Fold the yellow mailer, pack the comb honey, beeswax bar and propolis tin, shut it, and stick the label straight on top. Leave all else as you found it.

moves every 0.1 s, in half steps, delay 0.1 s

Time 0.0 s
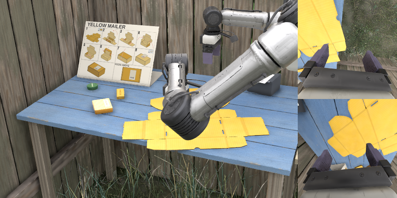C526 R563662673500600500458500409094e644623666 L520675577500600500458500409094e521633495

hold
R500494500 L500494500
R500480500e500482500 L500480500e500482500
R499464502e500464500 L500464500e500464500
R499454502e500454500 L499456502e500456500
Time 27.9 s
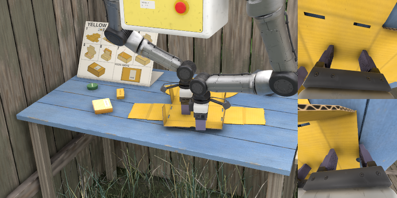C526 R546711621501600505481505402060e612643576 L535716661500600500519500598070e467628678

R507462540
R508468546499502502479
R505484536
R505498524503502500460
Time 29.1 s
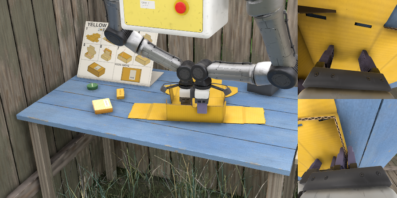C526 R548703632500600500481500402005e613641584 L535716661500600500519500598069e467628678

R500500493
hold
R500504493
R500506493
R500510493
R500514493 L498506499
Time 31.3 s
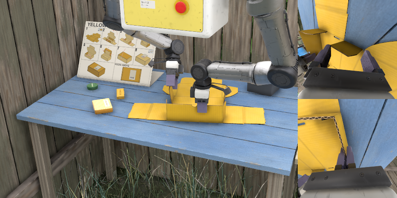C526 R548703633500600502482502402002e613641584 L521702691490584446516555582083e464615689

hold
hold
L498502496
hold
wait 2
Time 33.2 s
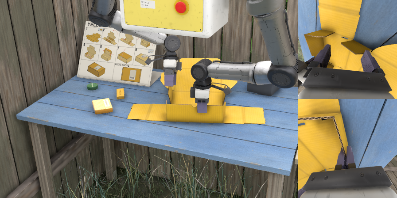C526 R548703633500600501483501401002e613641584 L518693677494594468517533593084e449611690

L495514431514500498500e494514488
L492522434511500498500
L493528440508502499500
L493534447506502499500
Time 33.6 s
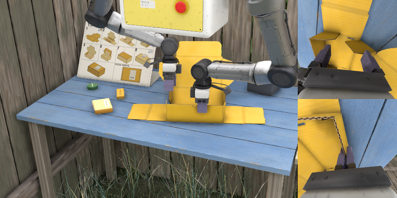C526 R548703633500600501483500401002e613641584 L518692667497599483517517597083e446612688

L494536455503500500500
L491536468503500500500
L491534483504502501500
L492534491507502500500
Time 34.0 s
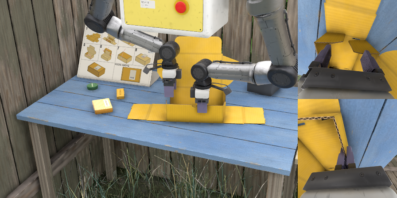C526 R548703633500600501483501401002e613641584 L518694659500600495518505598082e446616684

L492532494506500499474
L492530494500500500500
hold
hold
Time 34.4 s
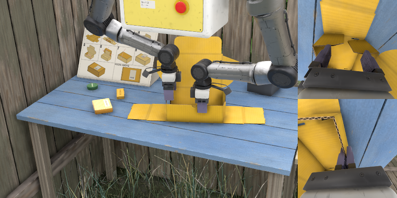C526 R548703633500600501483501401002e613641584 L518695659502600504518496598082e446618683

hold
hold
hold
hold
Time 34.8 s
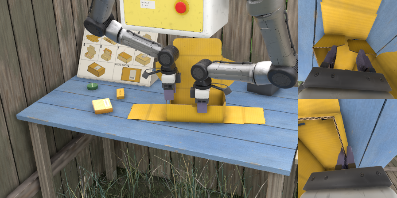C526 R548703633500600501483501401002e613641585 L517697658501600502518498598055e446618683

hold
hold
R501506496
R501500496497506500519
hold
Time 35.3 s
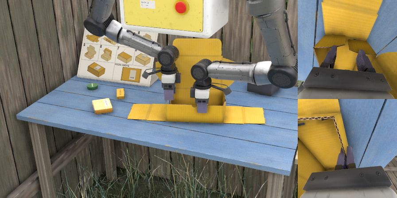C526 R548703632500600501483501401002e613641584 L517697658501600501518499598055e446618683

hold
hold
hold
hold
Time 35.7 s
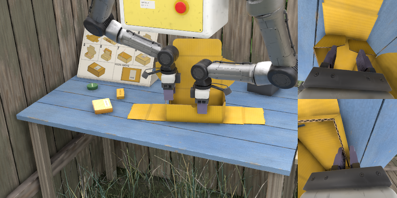C526 R548703632500600500481500402019e613641584 L517697658501600501518499598055e446618683

R500492500
R507454500500504500500
R522420504500512500497
R560432510500532500500
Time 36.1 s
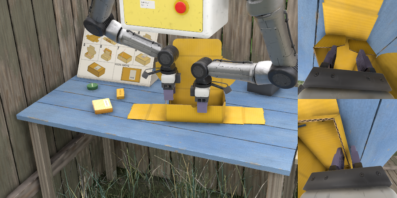C526 R549697632500600500478500402021e616640584 L517697658501600501518499598055e446618683

R595468514498552499500 L499514504499500502500
R614492516498562499500
R615500517500566500493
R615502517501566498500
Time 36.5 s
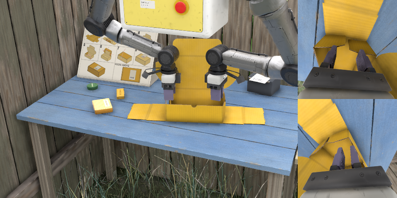C526 R566690634500600499448499414018e624637577 L517697658500600501518499598055e446618683

R614504516500564500497
R612512517500566500500
R609526515501568498500
R599546512501570498500
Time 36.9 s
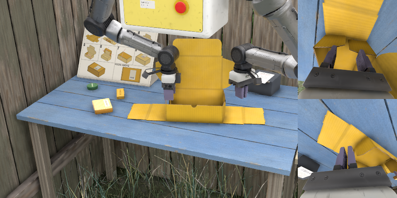C526 R591691638499600500414499450007e632633568 L517697658500600501518499598055e446618683

R593562510500570500493
R590570508500570500500e492508491
R582566507501564498500
R550540503501540498500
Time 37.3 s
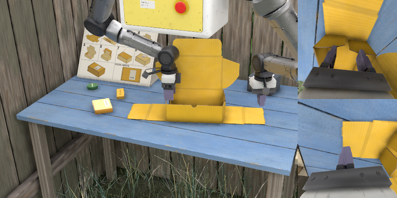C526 R612703639499600500400499500000e631634564 L517697658500600501518499598055e446618683

R516514502500514500500
hold
hold
R496526505
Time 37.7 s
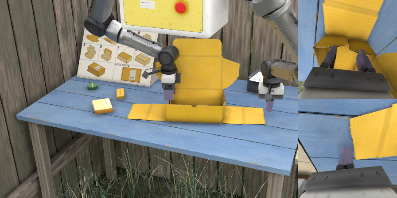C526 R618708640499600500402500518000e630635564 L517697658500600501518499598055e446618683

R495548506500496500500
R495542506 L496514505
R499520504501498498500
R495506504
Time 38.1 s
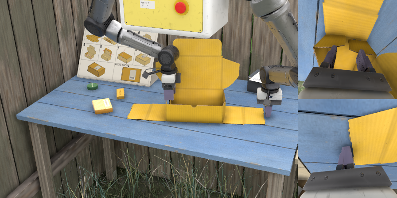C526 R618716641500600500401500517000e627637567 L517697658501600501518499598055e446618683

R489502502
R486500502
R489500502
R492494501
